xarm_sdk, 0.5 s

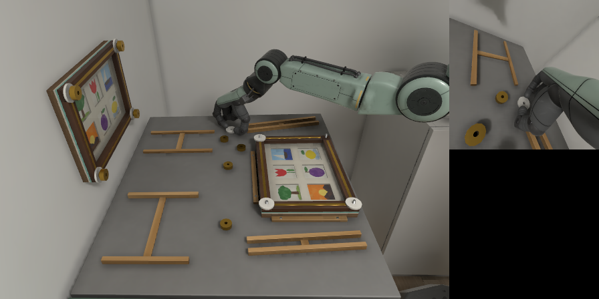R 815 213 782, 1 1 -100, 99 12 1, 13, tips 22 33 129, 23 77 130, 8 53 77, -13 50 70. Base. Camera 186 765 1306, 63 -52 -58, -66 -75 -4
arm.set_servo_cartesian([814.5, 213.3, 782.3, 179.2, -0.2, 96.8])
arm.set_gripper_position(93)
arm.move_thumb(22.2, 33.1, 129.2)
arm.move_index(23.5, 77.2, 130.2)
arm.move_middle(8.3, 52.5, 77.5)
arm.move_ring(-13.5, 50.0, 69.5)
base.move(0.0, 0.0, 0.0)

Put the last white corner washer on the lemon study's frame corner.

arm.set_servo_cartesian([766.4, 186.3, 835.6, 179.1, -0.2, 96.8])
arm.set_gripper_position(0)
arm.move_thumb(22.2, 36.5, 127.4)
arm.move_index(24.4, 72.1, 128.5)
arm.move_middle(8.3, 53.5, 76.3)
arm.move_ring(-13.4, 50.7, 67.9)
